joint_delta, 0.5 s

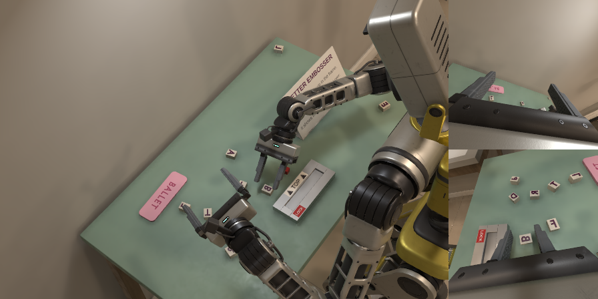R joints 51 10 -68 88 -105 60 -35, 388 154 53, -10 72 -69, 99 14 0, 45. L joints -7 29 55 133 -94 71 2, 380 380 300, 93 -35 -11, -28 -87 41, 110. Torso joints 389. Base. Camera -185 870 1445, 42 -42 -80, -79 -61 -9

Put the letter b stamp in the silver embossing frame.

R488503496492499488485500
